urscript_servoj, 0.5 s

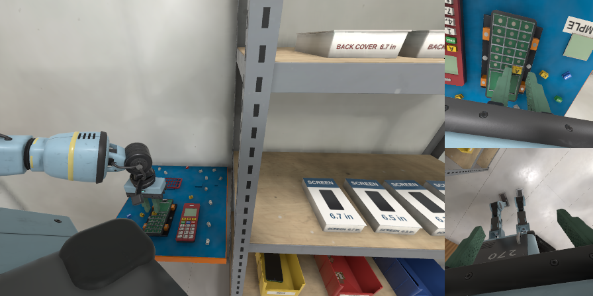R joints 121 31 -52 129 -52 115 -70, 264 -141 357, 0 0 -100, 0 -100 0, 110. L joints 56 98 -56 119 -95 70 60, 321 501 54, 0 1 -100, -59 81 1, 23. Torso joints 458. Base. Head 39 32. Camera 151 56 547, 66 54 -52, 63 -78 0
servoj([2.1043, 0.5356, -0.9097, 2.2547, -0.9133, 2.0139, -1.2147]) # right
rq_move(0) # right
servoj([0.9740, 1.7088, -0.9802, 2.0687, -1.6542, 1.2156, 1.0395]) # left
rq_move(202) # left
set_torso([0.458])
set_base([0.000, 0.000, 0.0000])
set_head([0.6807, 0.5504])

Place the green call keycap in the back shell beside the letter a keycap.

servoj([0.9452, 1.7886, -1.0314, 1.8520, -1.5168, 1.1205, 0.5156]) # left
